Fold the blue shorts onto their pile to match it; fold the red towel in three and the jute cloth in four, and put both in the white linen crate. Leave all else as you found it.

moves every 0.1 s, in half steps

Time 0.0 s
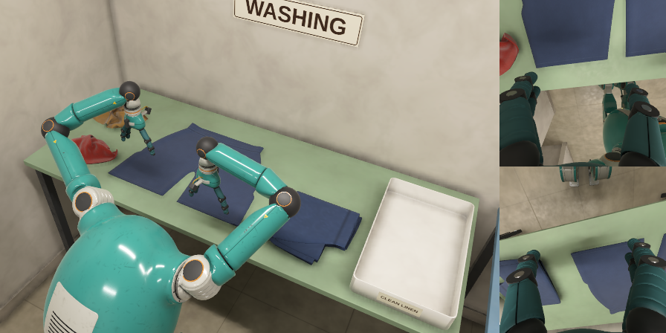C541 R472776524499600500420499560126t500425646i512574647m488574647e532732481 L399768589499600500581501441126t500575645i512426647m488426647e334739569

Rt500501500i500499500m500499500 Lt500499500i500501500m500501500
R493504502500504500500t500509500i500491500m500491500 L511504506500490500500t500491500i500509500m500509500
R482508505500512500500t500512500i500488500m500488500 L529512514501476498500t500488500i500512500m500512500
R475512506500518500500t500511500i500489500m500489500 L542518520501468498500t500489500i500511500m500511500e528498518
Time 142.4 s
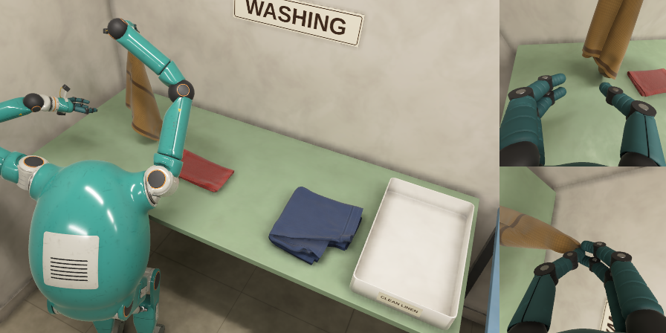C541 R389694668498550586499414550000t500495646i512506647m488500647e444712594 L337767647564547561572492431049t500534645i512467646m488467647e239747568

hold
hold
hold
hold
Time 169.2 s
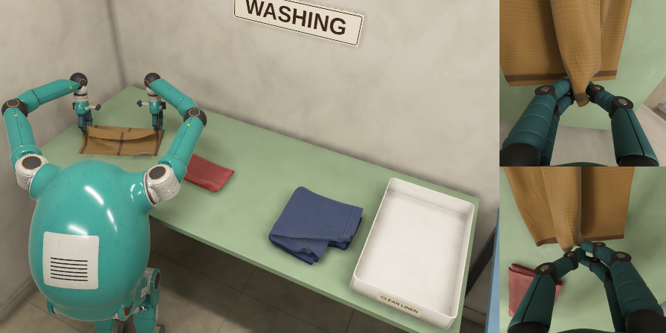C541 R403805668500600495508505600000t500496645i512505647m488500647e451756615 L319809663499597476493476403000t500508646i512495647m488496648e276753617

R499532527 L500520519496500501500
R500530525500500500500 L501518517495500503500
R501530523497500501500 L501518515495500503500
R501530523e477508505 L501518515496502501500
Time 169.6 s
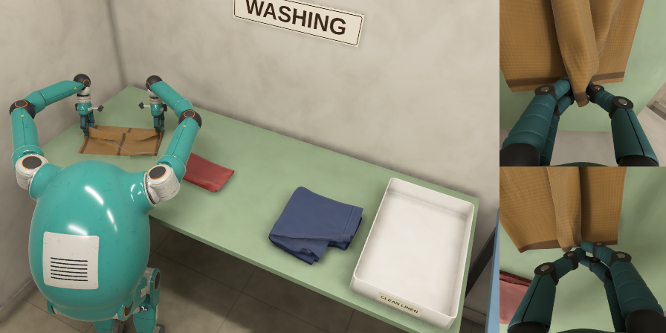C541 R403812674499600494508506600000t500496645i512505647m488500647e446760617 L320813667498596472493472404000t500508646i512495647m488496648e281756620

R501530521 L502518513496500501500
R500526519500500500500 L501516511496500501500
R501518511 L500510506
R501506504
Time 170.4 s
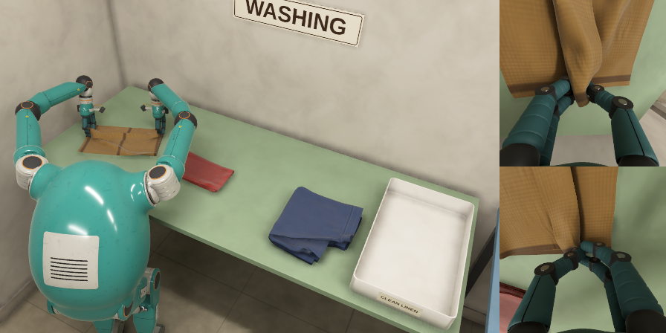C541 R403818678499600493508507599000t500496645i512505647m488500647e442762618 L320817669498596471492471405000t500508646i512495647m488496648e285758622

R501498498504500499500t500478501i500521500m500525501 L500498500509500499500t500518500i500479501m500479500
R501498498t500467501i500536500m500538500 L500498500509500499500t500533500i500464500m500469500
R499500497502500501500t500463501m500534501 L501500498509500499500t500534500i500465499m500463499
R496500499504500499500i500523499m500526499 L501500498509500499500t500524499i500476499e484488491
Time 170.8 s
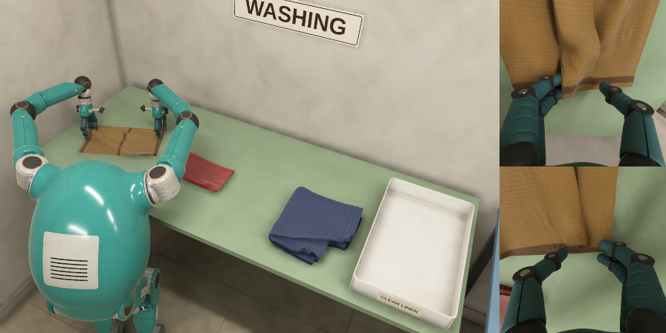C541 R403818677500600496508504600054t500464646i512536647m488533647e444762618 L320816669498597478492478403056t500538646i512464647m488466648e281757620

R499498497504500499500m500513499 L500500500511500499500t500510499i500489499m500486499
L503498499511500499500
R499498497504500499500i500502500 L503498499509500499500t500501500
R497500497 L503500499506500500500
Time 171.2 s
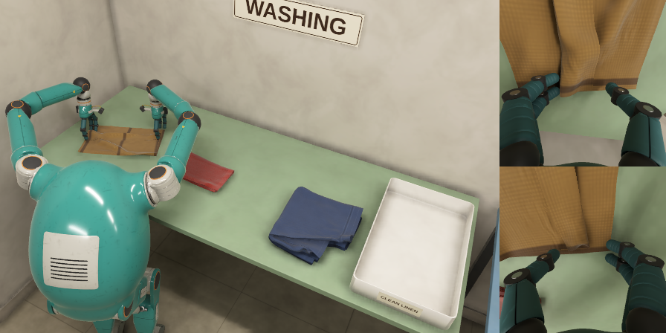C541 R402817677500600499508501600069t500456646i512542646m488543647e446762617 L320816669499599485492485402069t500544646i512457647m488457647e278755618

R495500496504500499500 L503500499506500500500
R495500496 L504500499507500498500
R493498496504500501500 L507500498507500498500
R491498495504500501500 L507500498508498501500
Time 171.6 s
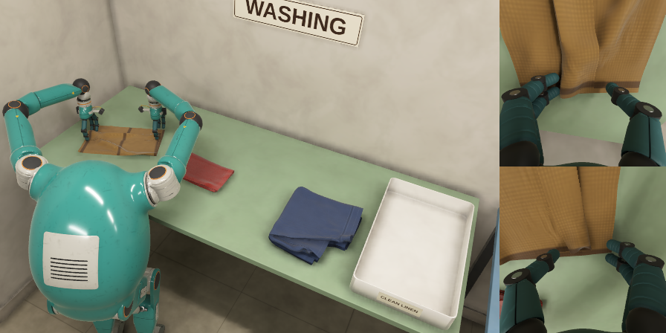C541 R401817676500600502508498600070t500456646i512543647m488543647e448762617 L322816669499599490492490401070t500544646i512457647m488457647e276755617

R492498493504500499500 L507500498508500501500
R490498492 L509500499507500498500
R489498494503500499500 L509500499507500498500
R487498494504500499500 L509500497506500500500
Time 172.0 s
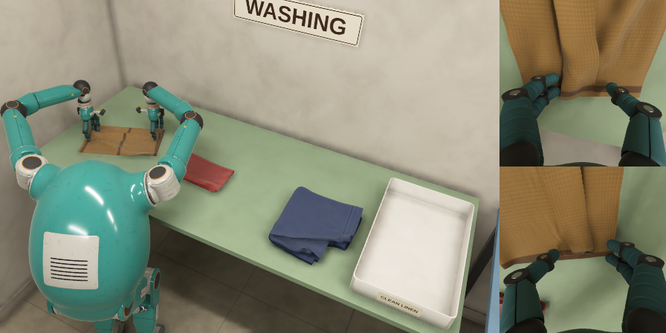C541 R399817675501600505508495600070t500456646i512543647m488543647e448761617 L323816669500600496492496400070t500544646i512457647m488457647e274754616

R488498492 L511500497508500501500
R488498492504500501500 L511500497507500498500
L507500498504500499500
L500500500
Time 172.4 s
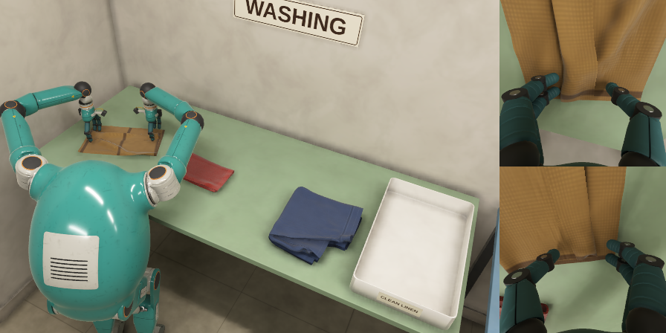C541 R397816674500600507508493599070t500456646i512543647m488543647e449761616 L325816668500600500492500400070t500544646i512457647m488457647e273754615

R500500500
hold
hold
R497504501503500499500 L502502501504500499500
R495506503507500498500 L506502502511500499500
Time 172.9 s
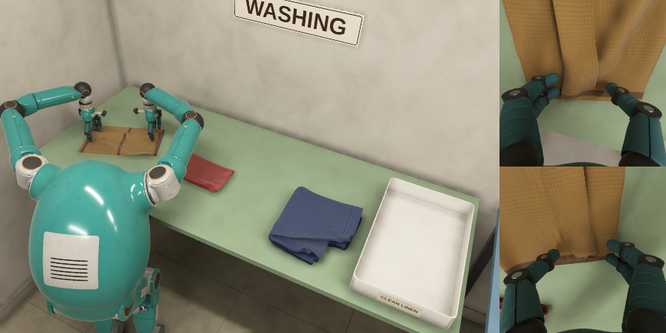C541 R396817674501600508508492599070t500456646i512543647m488543647e449761616 L325817668500600502492502400070t500544646i512457647m488457647e273754615

R495506503507500498500 L507502504513500498500
R496502505506500500500 L506500506511500497500
R498502508506500500500 L503500511509500499500
R498500512506500500500 L503500516508500501500
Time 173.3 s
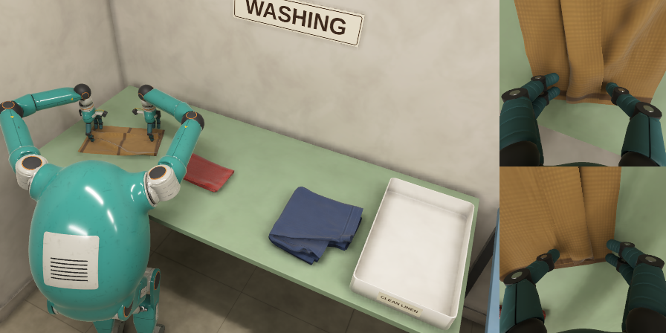C541 R396817675501599513508487599070t500456646i512543647m488543647e450761616 L326817670501600510492510401070t500544646i512457647m488457647e271754614

R499500515506500500500 L505498518508500501500
R501498517506500500500 L504498520507500498500
R500498519504500499500 L503498522507500498500
R500498519504500499500 L503500524506500500500
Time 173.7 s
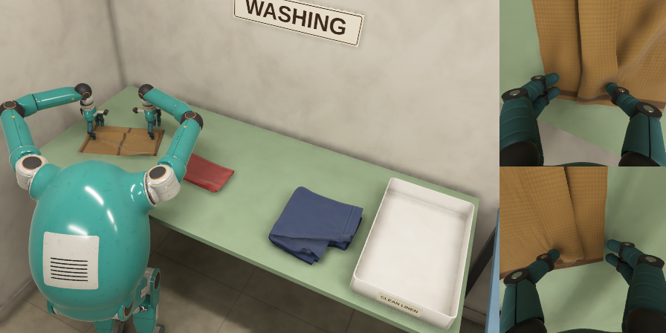C541 R396817679501598517508483598070t500456646i512543647m488543647e448761617 L327816675501599516492516402070t500544646i512457647m488457647e272754615

R499500521506500500500 L503498524506500500500
R503498524506500500500 L502498526506500500500
R503498524504500499500 L503498528506500500500
R502498526504500499500 L503498530506500500500
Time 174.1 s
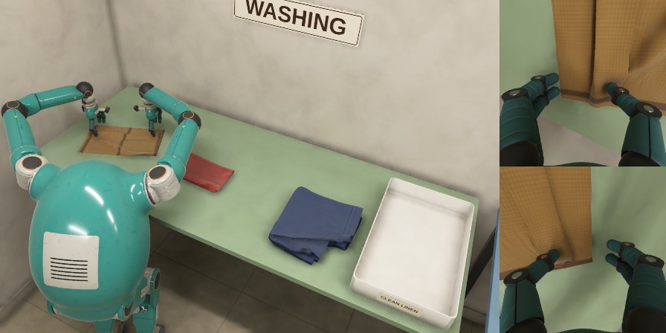C541 R396817684502598521508479597070t500456646i512543647m488543647e446761617 L328816681501598520492520402070t500544646i512457647m488457647e275755616

R501498528506500500500 L502498532507500498500
R502498526506500500500 L501498530507500498500e513494506
R503498518 L500498519e508494502
L502498507502500501500
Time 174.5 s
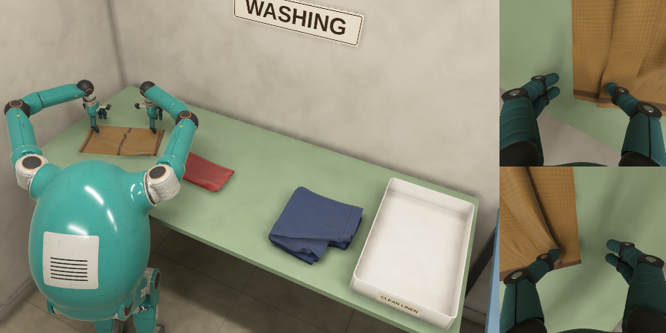C541 R396816689502597524508476597070t500456646i512543647m488543647e443762618 L328815687502597524493524403070t500544646i512457647m488457647e277754617

hold
hold
L500490494
L499482485
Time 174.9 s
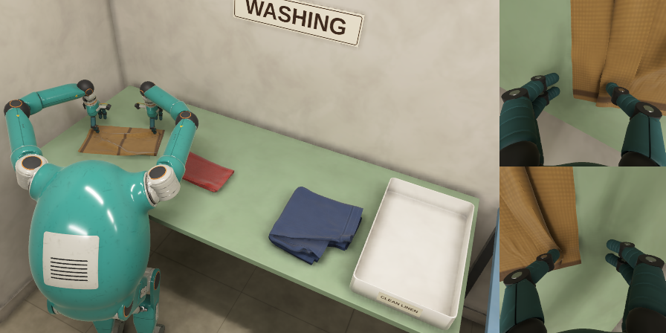C541 R396816689502597524508476597070t500456646i512543647m488543647e443762618 L328814686502597524492524403070t500544646i512457647m488457647e277754617

L500486468
L500496454498500499500
L500502456
L502506469497500501500
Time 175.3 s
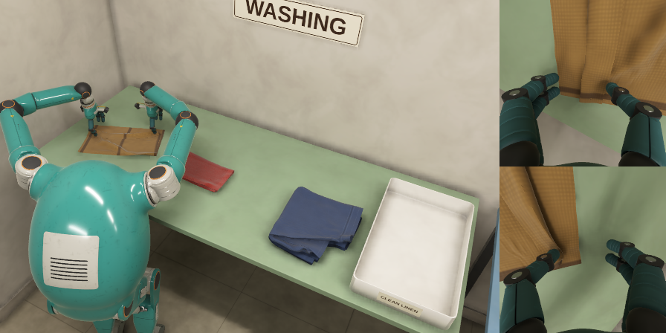C541 R396816689502597524508476597070t500456646i512543647m488543647e444762618 L328813677502597523492524403070t500544646i512457647m488457647e272752614

L502512482
L501516490
L501512496
L502508501
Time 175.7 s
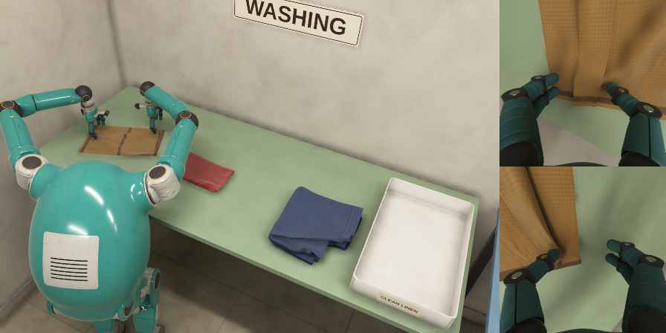C541 R396816689502597524508476597070t500456646i512543647m488543647e444762618 L329816675501597523492523403070t500544646i512457647m488457647e271753614

R499500502 L502504507
L500500513
R501500503503500499500 L502500520
R501500504 L503500524503500499500
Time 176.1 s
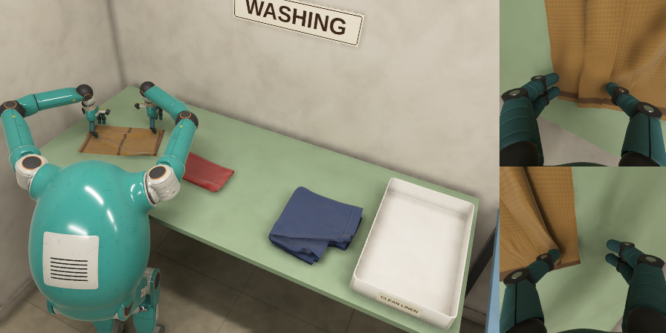C541 R397816689502597525508475596070t500456646i512543647m488543647e443762618 L329816679502597523492523403070t500544646i512457647m488457647e273754615

R500500506 L504500527
R500500506 L501500528
R500500506502500501500 L503500528502500501500
R500500506504500501500 L503500528
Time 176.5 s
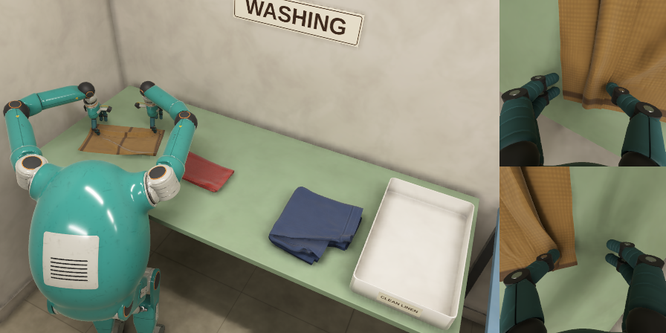C541 R396816691502597526508474596070t500456646i512543647m488543647e442762618 L329816685502597524492524403070t500544646i512457647m488457647e276755617

R501500509 L501498528504500499500
R502498513504500499500 L501498528504500499500
R501498517 L501498530504500499500
R502498520504500499500 L502500532504500499500
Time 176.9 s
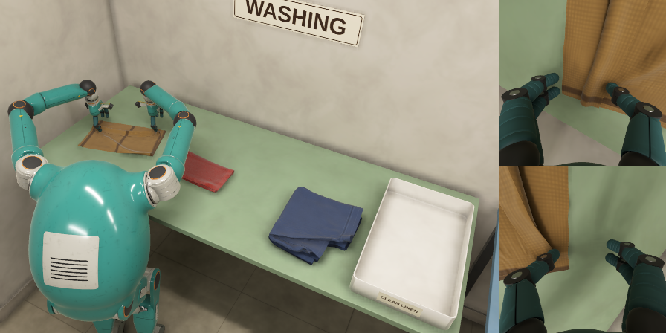C541 R397816694502596528508472596070t500456646i512543647m488543647e441762618 L330816691502596527493527404070t500544646i512457647m488457647e279756619

R502500520504500499500 L502500532504500499500
R502500520 L501500530504500499500
R500500513502500501500 L500500519
hold
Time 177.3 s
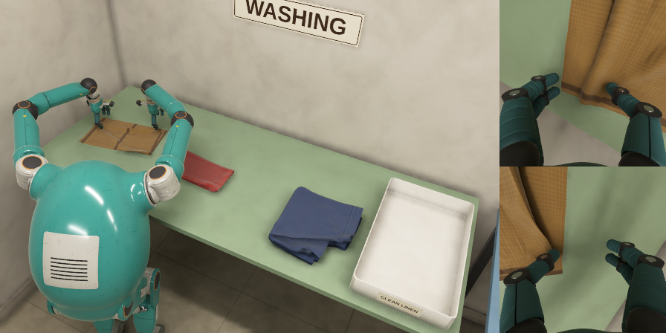C541 R397816697502595530508470595070t500456646i512543647m488543647e439763618 L330816696503596529493529405070t500544646i512457647m488457647e283757621

R500500500
hold
R500498500t500504500i500496500m500496500 L500498500t500496500i500504500m500504500
R500488500t500512500i500488500m500488500e498488499 L500488500t500488500i500512500m500512500
R500478500i500488500m500488500e496478499 L500476500
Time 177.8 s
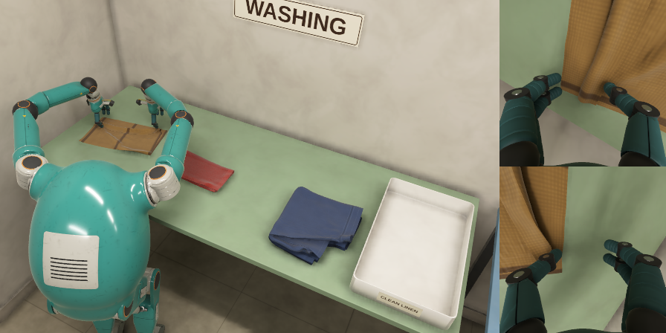C541 R397814697502595530508469595057t500462646i512537647m488537647e439762618 L330814696503596529493529405058t500538646i512463647m488463647e283757621

R500478500t500512500i500488500m500488500e499484497 L500476500t500488500i500512500m500512500
R499484497t500512500i500488500m500488500 L500486500t500488500i500512500m500512500e503488499
R498492493496504499500t500512500i500488500m500488500 L499494496497504501500t500488500i500513500m500513500
R494496487494506500500t500513500i500488500m500488500 L501496490497506501500t500487500i500513500m500513500
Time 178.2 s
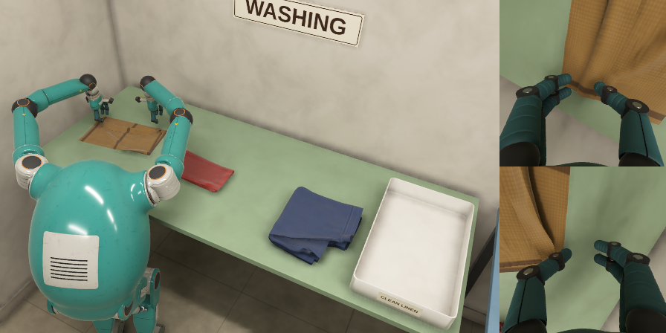C541 R397811697503595530509470595033t500475646i512525647m488525647e438759618 L330811696503596528491528405033t500526646i512475647m488475647e283754620

R487504475493506502500t500512500i500488500m500488500 L502502482496506501500t500488500i500513500m500513500
R482502467493506502500t500504499i500497499m500497499 L502500475496506501500t500495499i500504499m500504499
R480502458494506500500t500508497i500493498m500493498 L504500470496506501500t500497499i500503499m500504499
R478502453494508500500t500502500i500499500m500499500 L505502466496508501500t500496499i500503499m500504499
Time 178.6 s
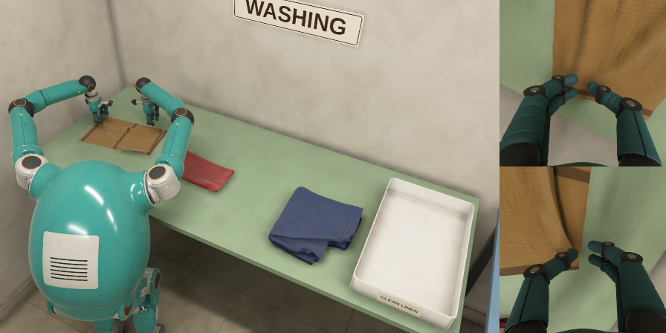C541 R393812688503597524514475596011t500486644i512515646m488515646e439758618 L331811690503597525486525404014t500516645i512485646m488485646e281754619

R476502450493508502500t500507498i500495499m500495499 L504502463496508501500t500490497i500508498m500508498
R474504450493506502500t500510497i500492498m500492498 L502502463496506501500t500499500i500501500m500501500
R476504450493506502500t500499500i500500501m500500501 L503502465494506500500t500495498i500504499m500504499
R480504453491506501500t500503499i500497499m500497499 L504504468494506500500t500503502i500498501m500498501
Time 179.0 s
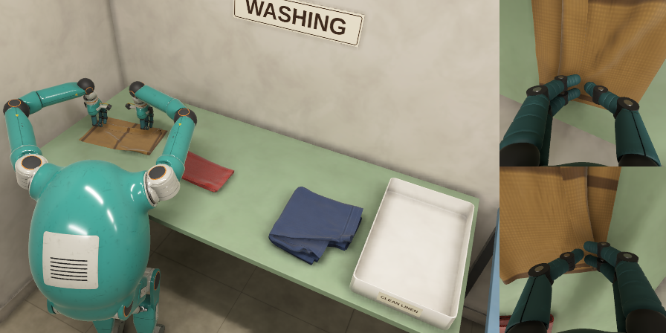C541 R388812677503598519519480596002t500491643i512510646m488510645e442758617 L331812682504598521481522404003t500510644i512489645m488490646e277753617

R481506462492506499500t500494503i500502502m500502502 L505504472496506501500i500499501m500499501
R483506469494506500500i500501501m500501501 L502504475496506501500
R488506479493506502500 L501504484496506501500
R494508487495506503500 L501506492496506501500t500501500
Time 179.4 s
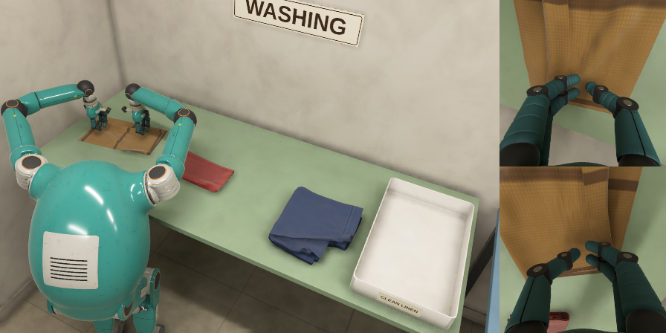C541 R384814671503599514524485596007t500487645i512512647m488512647e442759617 L332813677504598518477519405007t500512646i512488646m488488647e275753616

R497512495 L501510498
R500516500498500499500 L500516500
R500518500 L500520500
R500520500 L500520500
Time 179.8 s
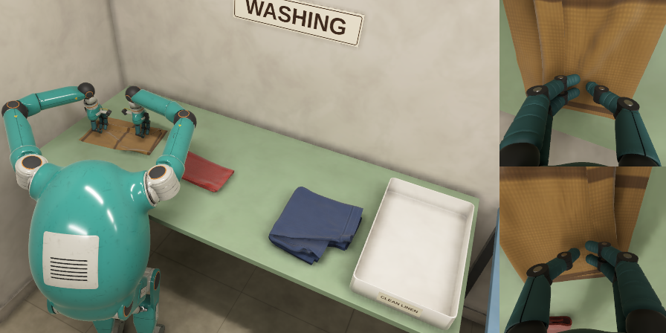C541 R384817671504599513524486596007t500487646i512512647m488512647e442761618 L332816677505598517476518405008t500513645i512488646m488488647e275755616

R500516500 L500514500
R500512500 L500510500
R500508500 L500508500
R500506500 L500506500
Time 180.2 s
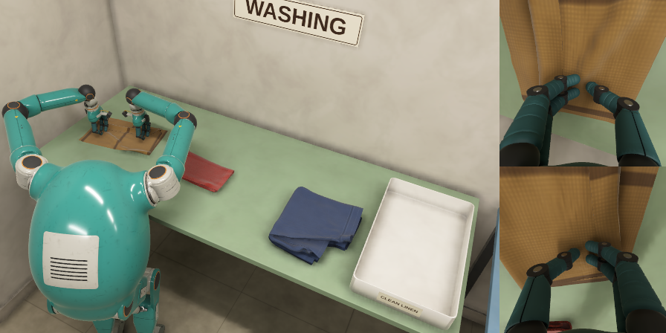C541 R384820671504599513524486596007t500487646i512512647m488512647e442762618 L332819677505598517476518405008t500513645i512488646m488488647e275756617

hold
L500502500
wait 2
R501502504t500495500i500504500m500504500 L501502504497500501500t500505500i500496500m500495500
R502502507497500501500t500485500i500513500m500513500 L502502507495500503500t500515500i500487500m500487500
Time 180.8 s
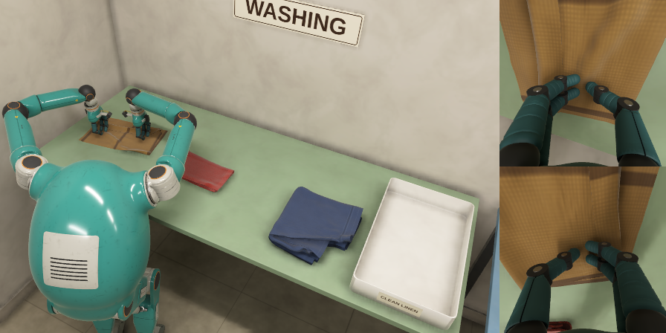C541 R384820671504599513524486596008t500487645i512512647m488512647e442762618 L332819677504599517476517405008t500513645i512488646m488488647e276756617

R502502507495500503500t500474499i500520500m500520500 L504502508493500502500t500527500i500479500m500479500
R502502507495500503500t500464498i500526500m500526500 L502502507t500537498i500474500m500474500
R502502507496500501500t500462496i500524500m500524500 L500504506496500501500t500539497i500476500m500476500
R500504506496500501500t500468496 L500506506495500503500t500532496m500484500
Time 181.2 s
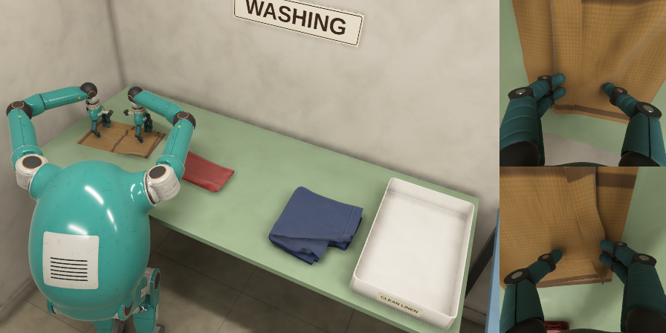C541 R385820672502600510525490596065t500454644i512537647m488537647e440763618 L332818679503599513476513404065t500545644i512463647m488463647e279756619

R500502506t500479496 L502506507495500503500t500522497i500492500
R502500507498500499500t500491498 L502504507496500501500t500510498
R502498507498500499500t500506502 L502502507t500502500
R502500507497500501500t500516505 L502500507498500499500t500495502
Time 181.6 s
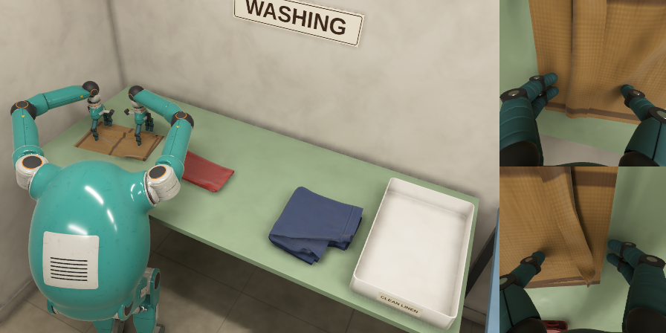C541 R385820673502600507525492597093t500435641i512545647m488545647e438763618 L333819680502600509476509403093t500565641i512455647m488455647e281757620

R502500507t500516505 L503500505t500491503
R502500507t500511503 L502500507499500502500t500489503
R502500507498500499500t500507501 L502500507497500501500t500488503
R501502509t500505500 L502502507t500488502
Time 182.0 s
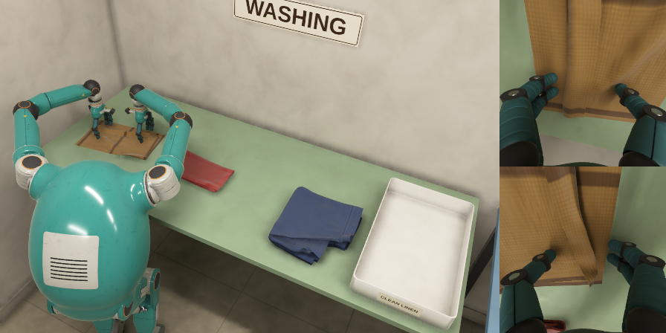C541 R385820675502600506525494597076t500451646i512545647m488545647e437764619 L333819682502600507475507403084t500556644i512455647m488455647e284757621

R501502509t500504500 L502502507t500489502
R502500507t500503500 L502504507500500500500t500490501
R502500507499500502500 L502504507t500492501
R500500506 L502504507499500502500t500494500
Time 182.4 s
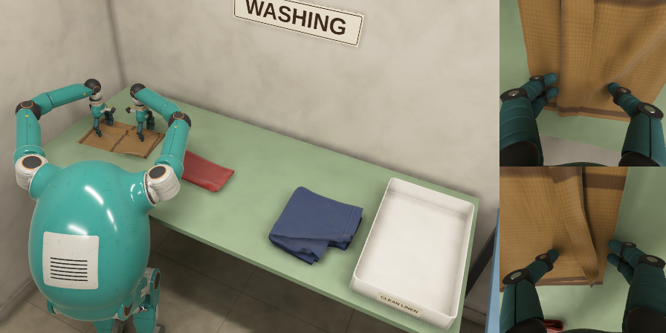C541 R386820676501600505525495597073t500455645i512545647m488545647e436764619 L334819683502600506475506403074t500546646i512455647m488455647e285758622

R500502506t500499500 L501504509
R502500507 L501504509500500500500
R502500507498500499500t500498500 L501504509t500499500
R502500507 L502504507
